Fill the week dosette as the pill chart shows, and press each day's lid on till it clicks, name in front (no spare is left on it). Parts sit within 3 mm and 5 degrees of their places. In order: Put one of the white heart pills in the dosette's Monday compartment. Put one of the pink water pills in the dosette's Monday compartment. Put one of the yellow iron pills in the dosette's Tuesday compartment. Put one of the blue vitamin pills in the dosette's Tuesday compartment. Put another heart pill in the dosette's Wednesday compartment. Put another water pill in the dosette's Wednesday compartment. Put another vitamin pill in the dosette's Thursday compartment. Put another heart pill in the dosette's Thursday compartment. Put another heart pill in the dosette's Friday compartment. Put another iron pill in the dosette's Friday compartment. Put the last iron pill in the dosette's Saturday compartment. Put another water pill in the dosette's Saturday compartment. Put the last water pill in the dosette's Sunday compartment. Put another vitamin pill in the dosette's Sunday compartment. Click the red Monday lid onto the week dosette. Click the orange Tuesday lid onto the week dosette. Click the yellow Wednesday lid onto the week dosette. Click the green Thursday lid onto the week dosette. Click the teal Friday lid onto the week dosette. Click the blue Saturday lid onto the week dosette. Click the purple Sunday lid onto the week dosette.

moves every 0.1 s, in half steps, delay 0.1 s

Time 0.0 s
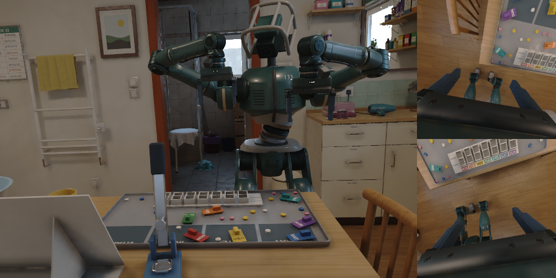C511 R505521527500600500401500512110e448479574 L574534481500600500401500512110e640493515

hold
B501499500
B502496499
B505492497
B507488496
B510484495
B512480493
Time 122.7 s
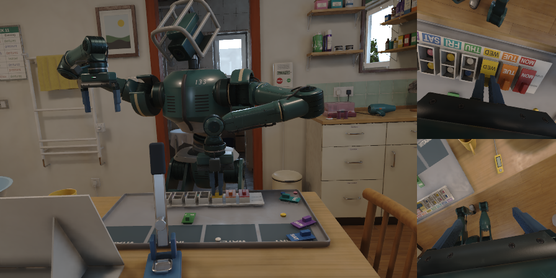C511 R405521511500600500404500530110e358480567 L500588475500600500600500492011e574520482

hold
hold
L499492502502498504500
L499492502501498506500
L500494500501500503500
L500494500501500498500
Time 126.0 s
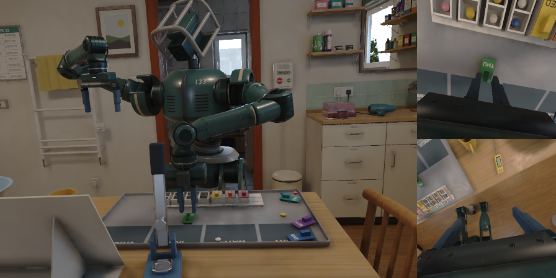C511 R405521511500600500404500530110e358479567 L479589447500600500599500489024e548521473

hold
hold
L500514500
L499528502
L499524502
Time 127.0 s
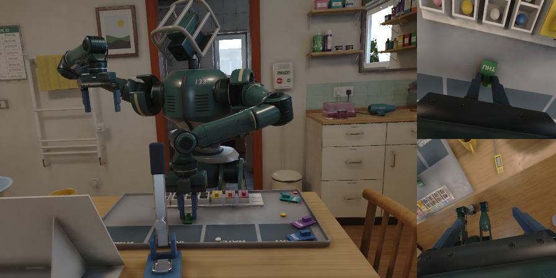C511 R405522511500600500404500530110e358479567 L479593447500600500599500489018e548523473

hold
hold
hold
hold
L503480507
L508460517
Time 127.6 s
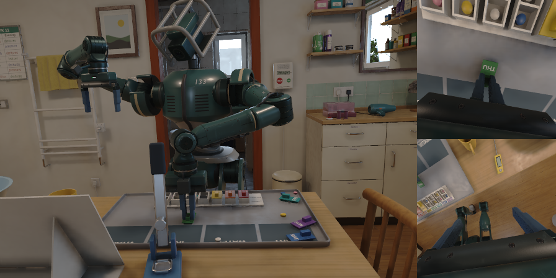C511 R405522511500600500404500530110e358479567 L479592447500600500599500489011e549523473

L515450542500498500500
L523454569
L531466586503498499500
L535482594503496499500
L532500585e538492511
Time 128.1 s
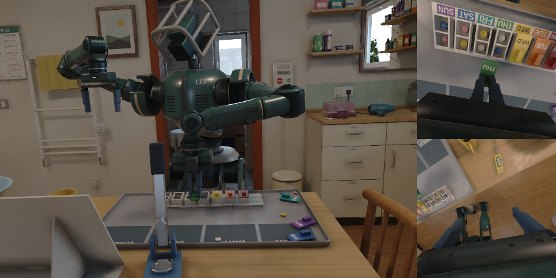C511 R405522511500600500404500530110e358479567 L486582466499600500600501491011e560518476

L523514569
L514520543501498498500
L509520523
L504512508
L501506503
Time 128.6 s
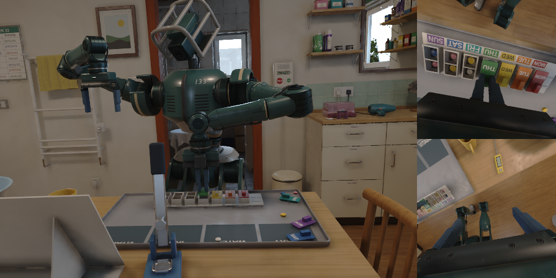C511 R405522511500600500404500530110e358479567 L489585476500600500600500493011e564519477

hold
hold
L499506497
L499512497502498501500
L501512498
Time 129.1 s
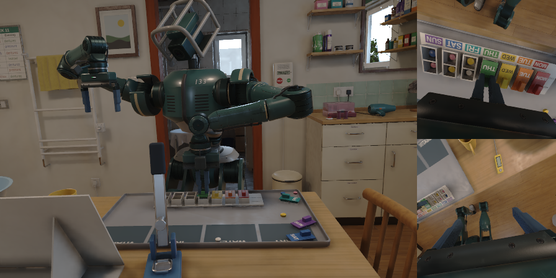C511 R405521511500600500404500530110e358479567 L489587476500600501600500493011e564520477

L501510498
L500512500
L500516500
hold
L502514501500500500500
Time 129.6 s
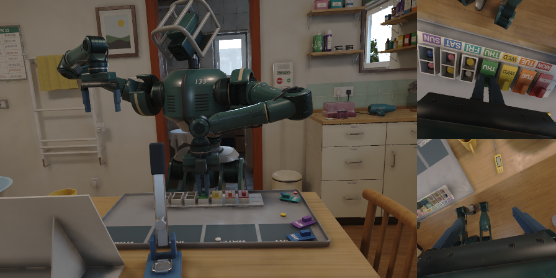C511 R405521512500600500404500530110e358479567 L489588476499600500600501494011e564521477

L502504501
L502492501
L502490501
L500490500
hold
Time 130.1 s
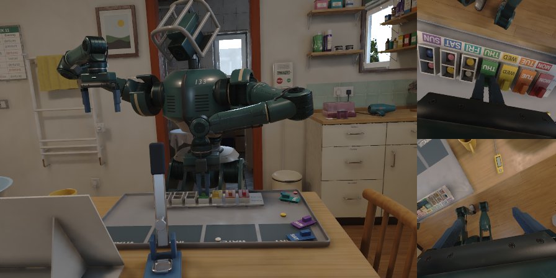C511 R405521511500600500404500530110e358479567 L489588476499600501600501494011e564520477

hold
hold
L500500500
L500504500
hold
L500500500500500500513
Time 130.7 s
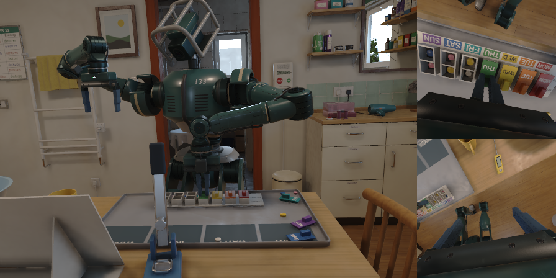C511 R405521511500600500404500530110e358479567 L489588476499600500600501494011e564521477

hold
hold
L502502501501500498500
hold
hold
